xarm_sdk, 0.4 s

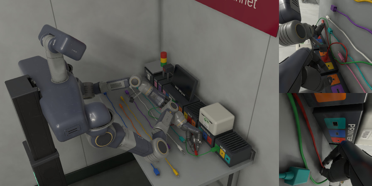R 562 -228 13, -35 -62 -70, 86 -50 2, 0, tips 14 38 125, 16 56 127, 7 43 69, -10 41 61, -22 40 56. L 596 59 86, 71 -8 -70, 12 99 0, 5, tips 15 -32 124, 15 -62 125, 7 -44 74, -10 -40 66, -21 -39 59. Base. Camera -183 -990 1091, 41 71 -57, 85 -52 -5
right.set_servo_cartesian([562.2, -227.7, 13.2, 178.3, 45.3, 58.5])
right.set_gripper_position(0)
right.move_thumb(14.3, 37.8, 124.6)
right.move_index(15.9, 55.5, 126.6)
right.move_middle(6.5, 43.5, 68.8)
right.move_ring(-9.6, 40.9, 61.5)
right.move_little(-21.6, 39.7, 55.7)
left.set_servo_cartesian([595.9, 58.8, 85.7, 179.9, 45.4, 173.3])
left.set_gripper_position(48)
left.move_thumb(15.0, -32.2, 124.4)
left.move_index(15.3, -61.7, 125.3)
left.move_middle(6.6, -43.6, 74.3)
left.move_ring(-9.9, -40.3, 65.9)
left.move_little(-21.1, -39.1, 59.5)
base.move(0.0, 0.0, 0.0)

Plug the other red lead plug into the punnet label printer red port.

right.set_servo_cartesian([566.7, -219.5, 41.6, 178.6, 45.4, 64.4])
right.set_gripper_position(4)
right.move_thumb(14.9, 43.3, 123.1)
right.move_index(16.9, 49.5, 124.9)
right.move_middle(6.5, 43.4, 68.4)
right.move_ring(-9.7, 41.2, 61.5)
right.move_little(-21.4, 39.9, 55.5)
left.set_servo_cartesian([596.1, 58.7, 85.5, 179.9, 45.3, 173.3])
left.set_gripper_position(47)
left.move_thumb(15.0, -32.5, 124.7)
left.move_index(15.6, -61.9, 125.6)
left.move_middle(6.6, -43.7, 73.7)
left.move_ring(-9.9, -40.5, 65.3)
left.move_little(-20.9, -39.1, 59.5)
base.move(0.2, 0.0, 0.0)
